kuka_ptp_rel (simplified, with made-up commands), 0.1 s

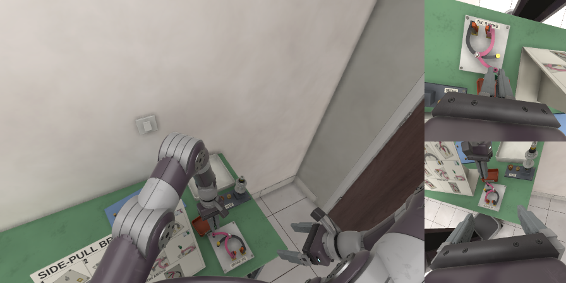R joints 53 0 49 125 63 44 15, 265 -234 255, 36 55 -75, 79 -61 -8, 94. L joints -23 67 -5 101 27 34 25, 375 -5 100, -31 -14 -94, -45 89 1, 10. Torso joints 829. Base. Camera 23 -2 909, 72 1 -70, 1 -100 0

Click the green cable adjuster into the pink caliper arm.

R: PTP_REL {A1 0.07, A2 0.01, A3 0.01, A4 0.00, A5 -0.04, A6 0.01, A7 -0.04}
L: PTP_REL {A1 -0.15, A2 1.12, A3 0.41, A4 -0.68, A5 0.74, A6 -0.77, A7 -0.71}
L: GRIP(0.0)
